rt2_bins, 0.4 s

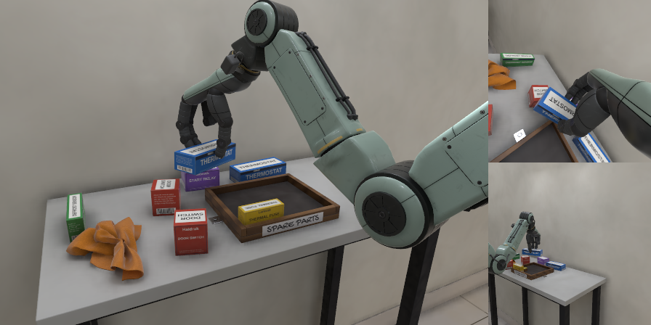R 714 -3 125, 3 1 -100, 98 18 3, 47, tips 19 19 148, 31 86 149, 8 86 150, -13 51 68. Camera 186 427 339, 65 -67 -35, -71 -70 1

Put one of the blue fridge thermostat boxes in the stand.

0 95 81 120 129 128 71 183 128 128 128 128 128 128 128 128 128 128 128 128
